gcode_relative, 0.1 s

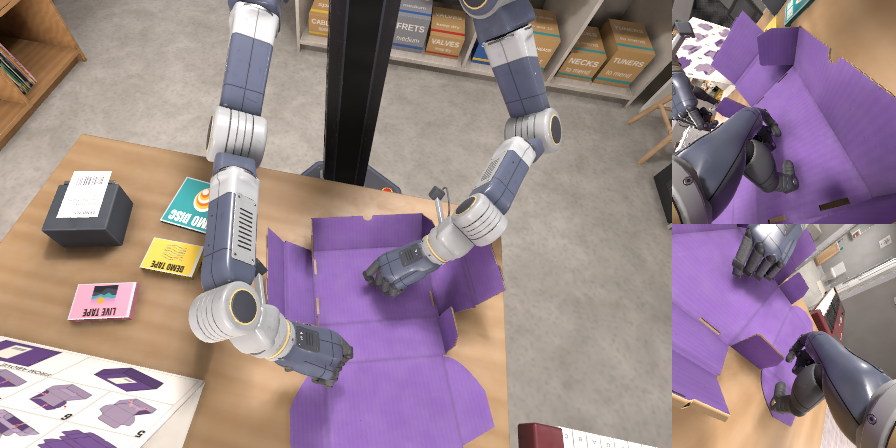R 681 -113 811, 27 2 -96, -5 100 1, 20, tips 17 22 106, 17 72 108, 6 44 74, -10 41 66, -22 39 60. L 511 41 759, 15 0 -99, -13 99 -2, 26, tips 16 -19 106, 16 -76 107, 6 -43 75, -10 -40 66, -22 -39 59. Base. Camera 786 -120 1475, -50 6 -86, 3 100 5

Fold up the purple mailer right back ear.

T1 G91 G1 X-2.6 Y-0.2 Z-8.3 A0.0 B0.0 C0.0 S20.7
T2 G91 G1 X0.0 Y0.0 Z0.0 A0.0 B0.0 C0.0 S25.4
